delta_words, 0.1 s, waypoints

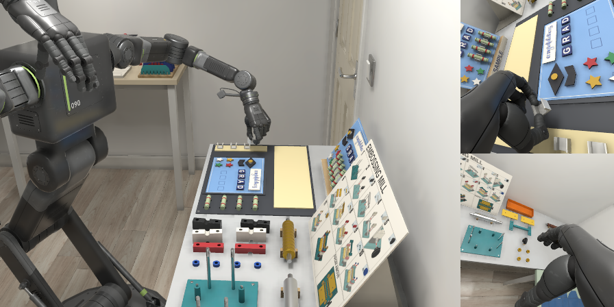R -294 269 868, -1 100 0, 89 1 -45, 96, tips 15 -12 123, 21 106 124, 4 106 125, -13 107 122, -28 104 102. L 68 775 1675, 0 100 1, -40 -1 92, 6, tips 18 -32 106, 19 -60 108, 6 -45 62, -11 -42 56, -22 -42 51. Base. Camera 818, -1 44 90, 100 2 0

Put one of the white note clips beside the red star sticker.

R right 0 tipaway 0 L left 35 down 1 near 41 ccw 16 close 6t500495497i501508495m500501501r500500500l501501501 B500500500
